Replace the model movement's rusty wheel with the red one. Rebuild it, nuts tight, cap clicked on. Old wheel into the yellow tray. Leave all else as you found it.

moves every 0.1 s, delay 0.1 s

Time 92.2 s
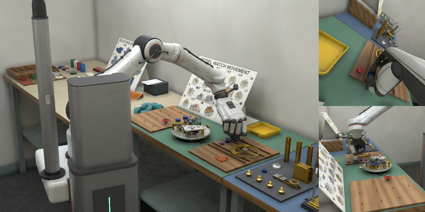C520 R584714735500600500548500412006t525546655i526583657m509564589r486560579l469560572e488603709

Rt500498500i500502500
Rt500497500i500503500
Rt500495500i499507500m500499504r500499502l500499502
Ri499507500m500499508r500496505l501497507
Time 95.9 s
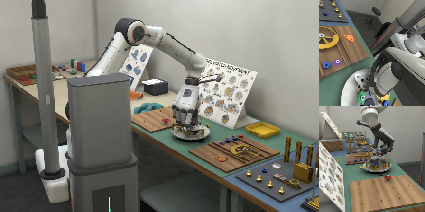C520 R536701738506599512458514410006t525547653i525586655m509562603r486557593l470555583e471585703

Rt500500501i500499501r500500501
Rt500503502i500497502
Rt500505501
Ri501495500
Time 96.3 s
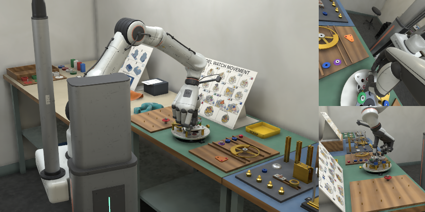C520 R536701738506599512458514410004t525548655i525585657m509561605r486557594l469556585e471585703

Rt500504500i501494500
Rt500503500
Rt500503500i500495500
Rt500500499i500498499
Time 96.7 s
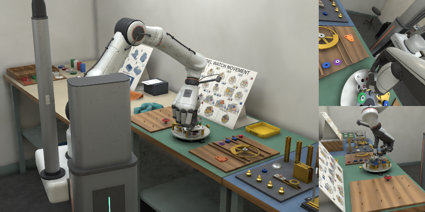C520 R536701737506599512458514410000t524552656i526579658m509561606r486557594l469556585e471585703

Rt500503497i500496497m500500497r500500497l501500498
Rt501505496i501495496m500499495r500500496l501501496
Rr500500496
R499498500t501507497i501494497m500500495r500500496l501501496
R499497500m500500495r500500496l501501497
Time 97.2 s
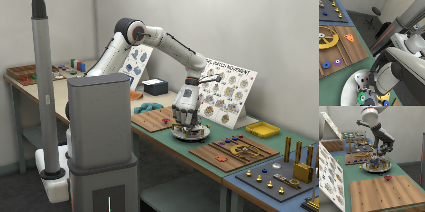C520 R536701738506599512458514410000t524551655i526579656m509561601r486557590l470556581e471585703

R499496500r500500496l501501497
R499495499m500500496r500501496l500501497
R500488499m500500496r500501496l500501497
R500479499
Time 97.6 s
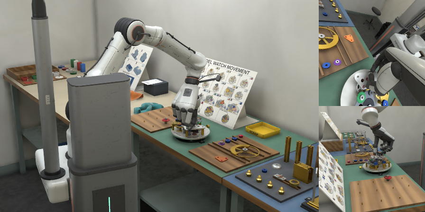C520 R536699738506599512458514410000t524551655i526579656m509561595r486558585l470558577e470584702

R499470499m500501496r499501496l500501497
R500466495500499500500
R507475478500497500500
R513490459500496501500m500502498r500502498l500501499
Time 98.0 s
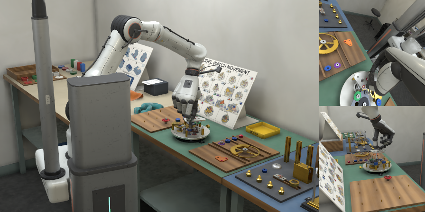C520 R536686736506599513459514410000t524551655i526579656m509562591r486559581l469559573e466580697

R516505448499495501500
R516516447499494500500
R515525449499494500500
R513530455499495499500
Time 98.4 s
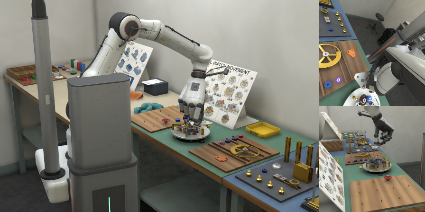C520 R543690714504599514467514407000t525551655i526579656m509564589r486560579l469560573e467577689

R508534469499497499500
R503534484
R501532495499499499500
R499529499
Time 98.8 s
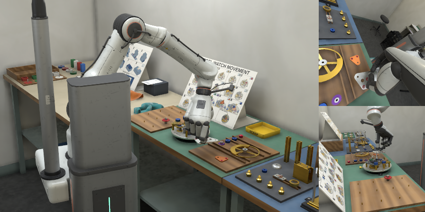C520 R547705702503599514471514405000t525551655i526579656m509564589r486560579l469560573e473580689

R499521500
R498513500
R498506500
hold
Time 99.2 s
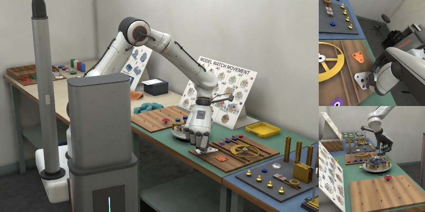C520 R547713702504599513471514405000t525551655i526579657m509564589r486560579l469560573e475582690

hold
Rt500504498i500497499
Rt500500501i500499500
Rt500499500i500501500
Rt500498500i500502500
Rt500497500i500503500
Rt500496500i499504500
Rt500495500i499507500m500498507r500500504l501497504
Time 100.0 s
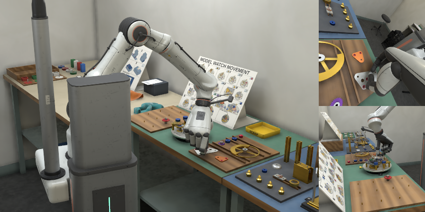C520 R547713702504599513471514405004t524548655i526582657m509564589r486560579l469560573e475582690

Rt500497500m500499508r500498505l500498504
Rm500499508r500497510l500498506
Rm499500509r499499506l500499503
Rm500500503r500500505l502497505
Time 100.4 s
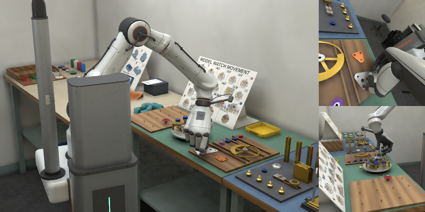C520 R547713702504599513471514405009t524545655i525588657m509562599r486558588l469557579e475582690

Rm500500503r500500503l501498504
R499494500m500500503r500499504l501499504
R499485500r500500503
R498474504499499500500m500500503r500500502l500500502
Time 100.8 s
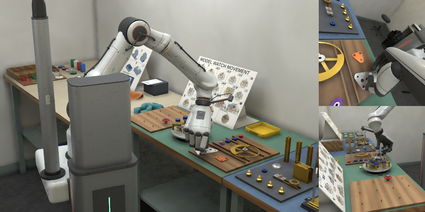C520 R547711702504599513471514405009t524545655i525588657m509562604r486557593l470555583e474581689

R496465510499496500500m500500502r500500501
R491465524499490500500
R485473540497483501500
R480483552496478501500
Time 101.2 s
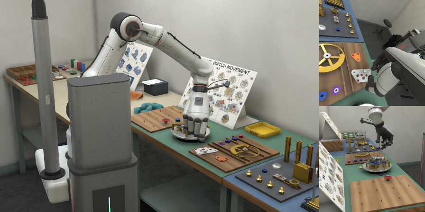C520 R543697712502599511486511402008t524545655i525588657m509561605r486557594l469555584e466577691

R478489557496477500500
R478493555497477500500
R480497550498479500500
R485503538499484500500
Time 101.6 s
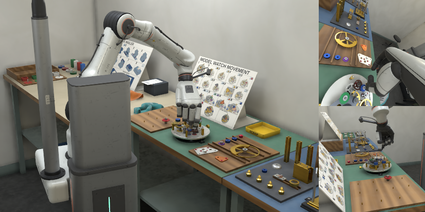C520 R534694736499600505520505402009t524545655i525588657m509561605r486557594l469555584e460578699

R491511520500491500500
R497512506
R499506500
R499501499501500500500
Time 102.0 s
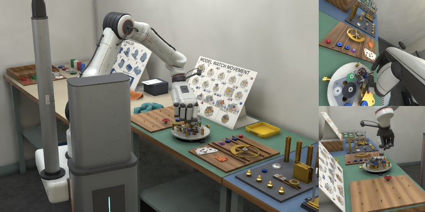C520 R532698741498600504528505404009t524545655i525588657m509561605r486557594l469555584e460579702

R499499499
hold
R500502500
R500509500
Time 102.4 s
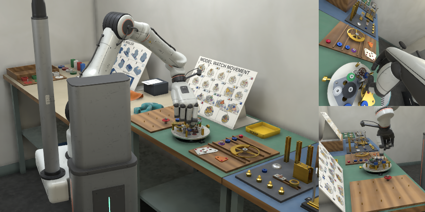C520 R532698741498600505528505404009t524545655i525588657m509561605r486557594l469555584e460579702

R500513500
R500513499
R499509499
R498504499
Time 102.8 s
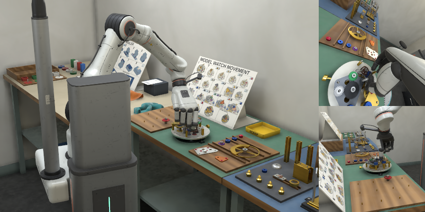C520 R532704741498600505528505404009t524545655i525588657m509561605r486557594l469555584e462581704

R499500500
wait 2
Rt500505500i500495500
hold
Ri501495500
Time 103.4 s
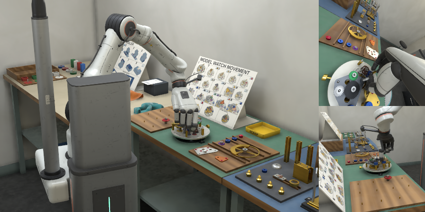C520 R532704741498600505528505404005t524547655i525586657m509561605r486557594l469555584e462581704

Rt500503500i501494500
Rt500503500
Rt500503499i500494499
Rt500504499i500494499
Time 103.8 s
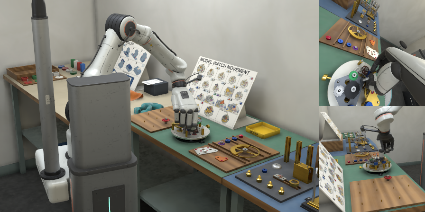C520 R532704741498600505528505404000t524552655i526580657m509561605r486557594l469555584e462581704

Rt500504500
Rt500501499i500498499
Rt501505496i501495496m500500497r500500497l501501498
Rt501509494i502491494m500499495r500500496l501501496
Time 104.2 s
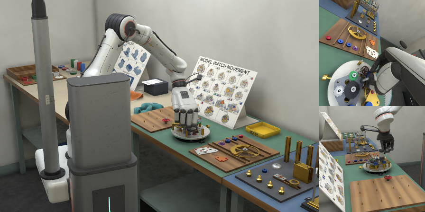C520 R532704741498600505528505404000t524552655i526578657m509561605r486557594l469555584e462581704

Rt501510494i502490494r500500496l502501496
Rt501511495m500500495r500500496l501501496
R499498499m500500495r500500496l501501497
R499497499r500501496l500501497
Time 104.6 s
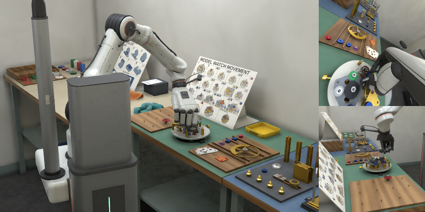C520 R532704741498600505528505404000t524552655i526578657m509561599r486557588l470556579e462581704

R499496500m500500496r500501496l500501497
R499492500m500500496r500501496l500501497
R499485499
R499477499m500501496r499501496l500501497
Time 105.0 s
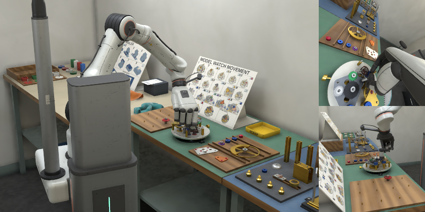C520 R532701741498600505528505404000t524552655i526578657m510561594r486558583l470558575e460580703

R499473500
R499468500
R499463500m500502498r500502498l500501499
R492467506500500500500
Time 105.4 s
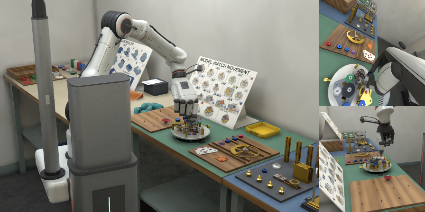C520 R532689741499600505528505404000t524552655i526578657m510562590r486559580l469559573e457576698

R479477517
R466492527
R459506533
R457516536
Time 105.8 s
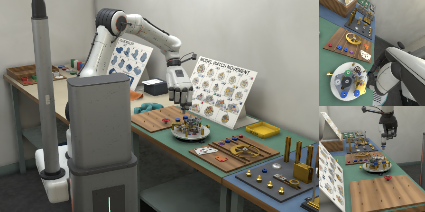C520 R522681750499600505528505404000t524552655i526578657m510564589r486561579l469560572e452575701

R457520536
R458524534
R460527532
R462530530
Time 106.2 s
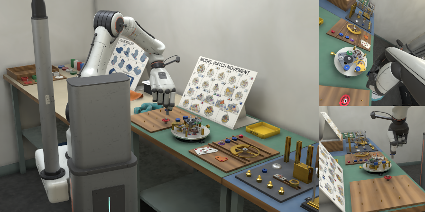C520 R504690765499600504528504404000t524552655i526578657m510564589r486561579l469560572e449580711

R467529526
R477525518
R488522509
R496515502
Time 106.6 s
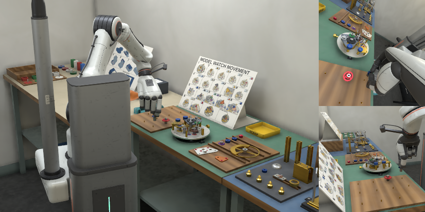C520 R492702775499600504528504404000t524552655i526578657m510564589r486561579l469560572e447585720

R499507499
hold
hold
hold
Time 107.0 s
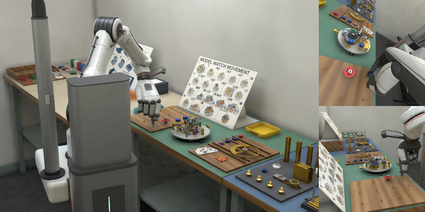C520 R492705776499600505528505404000t524552655i526578657m510564589r486561579l469560572e448586720

hold
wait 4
R499500500
R499501500
R499501500
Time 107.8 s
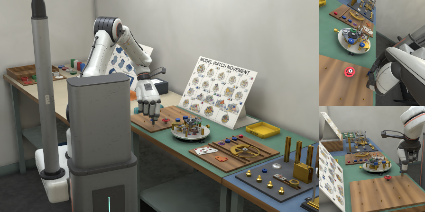C520 R491706776498600505528505404000t524552655i526578657m510564589r486561579l469560572e448586720

R499501499
R499502499
hold
hold
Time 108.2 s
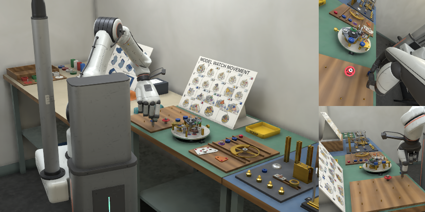C520 R491707776498600505528505404000t524552655i526578657m510564589r486561579l469560572e448586721

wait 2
R500500500
R500501500
R500501499
R500501499
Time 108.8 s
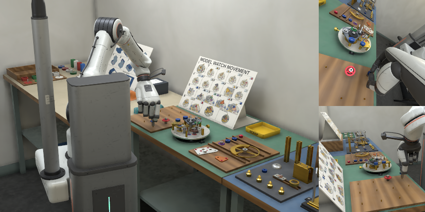C520 R491707776498600505528505404000t524552655i526578657m510564589r486561579l469560572e448587721

R500502499
R500502499
R499502499
hold
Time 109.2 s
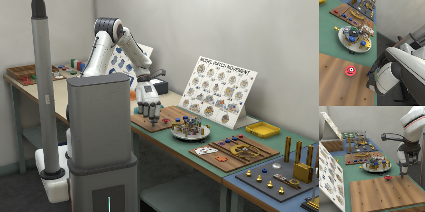C520 R491708776498600505528505404000t524552655i526578657m510564589r486561579l469560572e448587721

hold
hold
R500502498
R500504498
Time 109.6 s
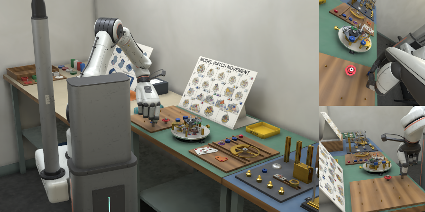C520 R491709776498600505528505404000t524552655i526578657m510564589r486561579l469560572e448587721

hold
R499502499
hold
hold
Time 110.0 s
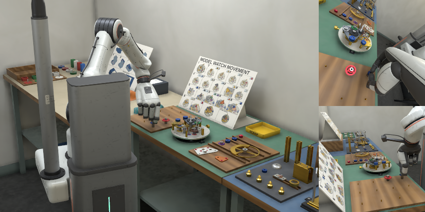C520 R491709776499600505528505404000t524552655i526578656m510564589r486561579l469560572e448587722

Rt501508496i501492496
Rt500503499i500497499
Rt500499500i500501500
Ri500502500
Rt500498500i500503500
Rt500497500i499503500
Rt500493500i499507500m500499503r500499502l500499502
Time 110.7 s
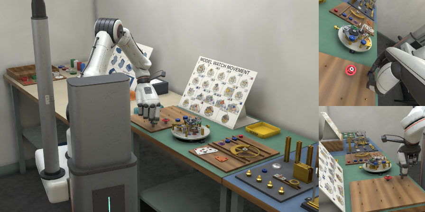C520 R491710776498600505528505404000t524551655i526580656m510564589r486561579l469560572e448587722

Ri498509501m500499508r500496504
Rt501497500i499509501m500497511r500498509l501497507
Ri499504500m499498510r500499506l502496506
Rt500501500i500499500m499500508r500500504l501498507
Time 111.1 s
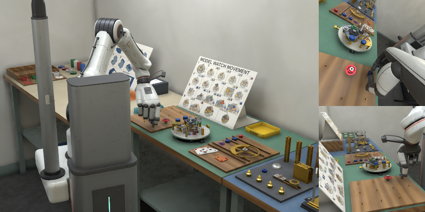C520 R491710776498600505528505404009t524545655i525589657m510561598r486557586l469557577e448587722

Rm500500503r500500503l501499506
R500497499m500501503l500501504
R500489499r500500503l500500503
R501480498r500500503
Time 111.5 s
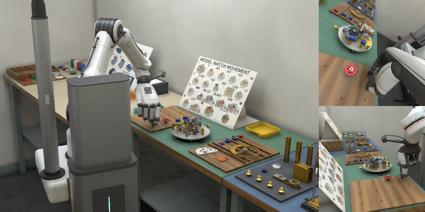C520 R491709776498600505528505404008t524546655i525588657m509561604r486558590l470556584e448587721

R509470493500497499500m500500501r500500503
R519465486499493499500l501500500
R533471475499489500500
R543484467498485500500
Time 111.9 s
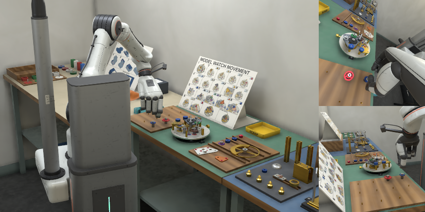C520 R497696772499600505535505406008t524546655i525588657m509561605r486558593l470556585e448580712

R549493464498483499500
R550497463498483498500
R549499463498483498500
R549499463498483498500
